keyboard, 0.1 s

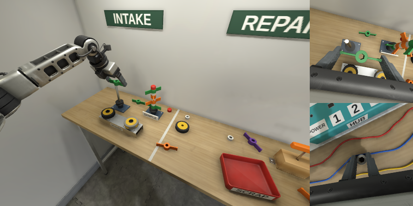R 784 472 -87, 32 87 37, 76 0 -65, 23. L -192 285 551, 22 88 42, 89 0 -46, 94. Base. Camera 1340, 0 61 80, 100 0 0

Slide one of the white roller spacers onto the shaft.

R> x23 L> a6 r1 w6 e1 x10
